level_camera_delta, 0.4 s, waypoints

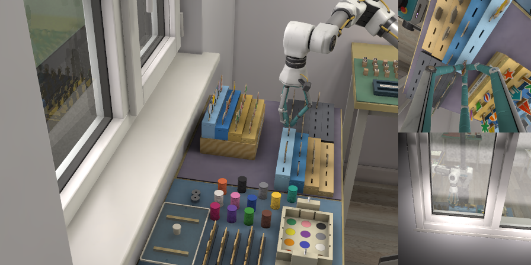R 282 856 1383, 0 100 0, -98 0 21, 0, tips 0 -8 198, 5 3 199, -4 3 199. Base. Camera 937, 0 54 84, 100 0 0

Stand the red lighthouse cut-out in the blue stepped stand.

R500513499503495505507t500511496i484490492m515491492 B500500500
